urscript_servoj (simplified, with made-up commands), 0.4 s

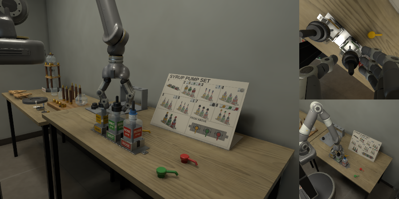R joints -14 40 -33 134 55 27 -43, 415 -108 156, 0 0 -100, 81 -58 0, 59, tips 0 -42 176, 30 40 178, 0 40 178, -30 39 178. Torso joints 924. Base. Camera 88 -882 381, 52 82 -23, 85 -53 3
servoj([-0.2529, 0.6942, -0.5811, 2.3343, 0.9631, 0.4692, -0.7588])
rq_move(156)
set_thumb([0.000, -0.042, 0.176])
set_index([0.030, 0.040, 0.178])
set_middle([0.000, 0.040, 0.178])
set_ring([-0.030, 0.039, 0.178])
set_torso([0.924])
set_base([0.000, 0.000, 0.0000])

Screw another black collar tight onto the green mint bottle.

servoj([-0.0688, 0.6363, -0.3956, 2.3307, 0.7496, 0.3648, -1.3946])
set_thumb([0.000, -0.042, 0.177])
set_base([0.000, 0.000, -0.0001])
